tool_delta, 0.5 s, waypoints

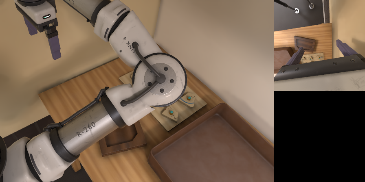R -204 410 476, 0 100 0, -68 0 73, 110. Base. Camera 1530, 8 78 62, 99 -10 0

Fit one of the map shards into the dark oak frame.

R341466583 B501500500
